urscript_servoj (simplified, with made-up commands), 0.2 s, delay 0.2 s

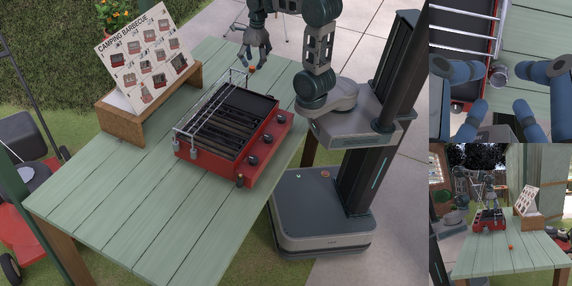R joints -27 85 -1 114 -1 68 103, 374 -183 259, 0 1 -100, -94 -34 0, 54, tips 0 -37 157, 36 0 158, 0 36 157, -36 0 158. Torso joints 583. Base. Camera 658 1142 1167, -6 -69 -72, -100 10 -1
servoj([-0.4779, 1.4850, -0.0187, 1.9846, -0.0143, 1.1792, 1.7973])
rq_move(169)
set_thumb([0.000, -0.037, 0.157])
set_index([0.036, 0.000, 0.158])
set_middle([0.000, 0.036, 0.157])
set_ring([-0.036, 0.000, 0.158])
set_torso([0.583])
set_base([0.000, 0.000, 0.0000])

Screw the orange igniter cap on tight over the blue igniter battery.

servoj([-0.3894, 1.5679, 0.2364, 1.7717, 0.0039, 1.1300, 1.8382])
set_index([0.037, 0.000, 0.158])
set_ring([-0.037, 0.000, 0.158])
set_base([0.000, 0.000, -0.0002])
